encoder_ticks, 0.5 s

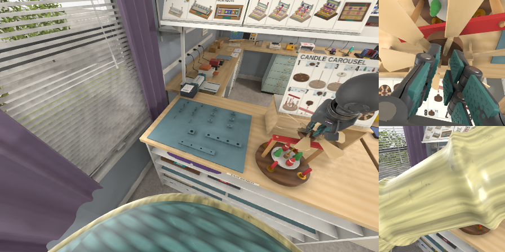R joints 142 57 50 133 -97 -78 -86, 619 -279 296, 46 -19 -87, 39 92 0, 16. Torso joints 672. Camera 125 29 661, 64 26 -72, 38 -93 0
3664,2700,2617,3567,941,1163,1067,16,672

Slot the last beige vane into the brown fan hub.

3678,2607,2677,3495,1038,1146,1059,61,671
